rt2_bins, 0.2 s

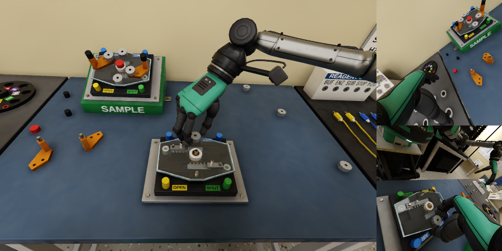R 456 -137 70, -1 3 -100, -35 93 3, 29, tips 15 25 124, 24 68 125, 6 69 126, -10 40 66, -21 39 60. L 497 346 154, 0 0 -100, -99 17 0, 96, tips 15 12 123, 21 -106 124, 4 -106 125, -13 -107 122, -28 -104 102. Base. Head -16 32. Camera 176 -24 380, 69 -23 -69, -26 -96 6

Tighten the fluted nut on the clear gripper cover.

0 128 128 128 128 128 125 202 128 129 128 128 126 128 128 126 128 128 128 128 128 128 128 128 128 128 128 128 128 0 128 128 128 128 128 128 128 128 128 128 128 128 128 128 128 128 128 128 128 128
